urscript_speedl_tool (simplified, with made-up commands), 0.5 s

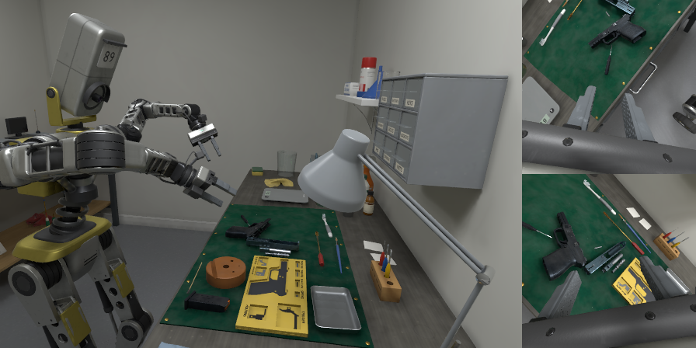R -99 342 941, 83 53 20, 54 -63 -56, 80. L -180 276 1241, 49 79 -36, -86 39 -33, 36. Base. Camera 1401, 1 27 96, 100 -4 0

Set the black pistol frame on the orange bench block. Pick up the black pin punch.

right: speedl(in_tool([0.011, -0.114, 0.086, -0.23, -0.37, 1.16]), a=5)
right: rq_move(70)
left: speedl(in_tool([-0.025, -0.034, 0.243, -0.22, 0.51, -0.42]), a=5)
left: rq_move(171)
set_base([0.000, 0.000, 0.000])
